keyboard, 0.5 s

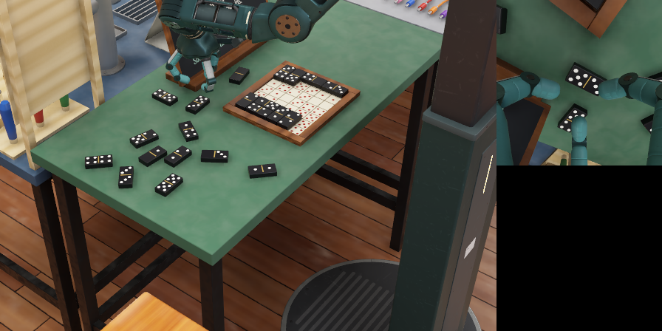R -119 1108 1631, 0 100 0, -56 0 -83, 46, tips 0 -32 137, 27 16 136, -27 16 136. Base. Camera 1168, 0 64 77, 100 0 0

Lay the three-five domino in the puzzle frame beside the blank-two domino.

> f45 q1 x1
